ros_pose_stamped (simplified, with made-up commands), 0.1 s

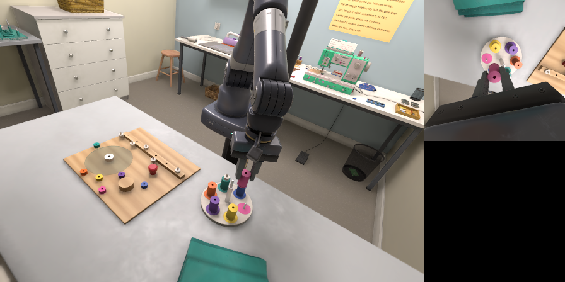R 464 251 151, 0 -1 -100, 54 -84 1, 26. Base. Camera 889 354 546, -72 -37 -58, -54 83 14
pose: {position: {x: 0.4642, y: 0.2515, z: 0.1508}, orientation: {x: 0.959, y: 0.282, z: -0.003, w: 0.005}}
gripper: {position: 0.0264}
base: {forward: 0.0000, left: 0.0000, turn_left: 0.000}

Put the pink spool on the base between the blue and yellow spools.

pose: {position: {x: 0.4528, y: 0.2716, z: 0.1141}, orientation: {x: 0.953, y: 0.303, z: -0.003, w: 0.002}}
gripper: {position: 0.0205}
base: {forward: -0.0002, left: 0.0002, turn_left: 0.000}
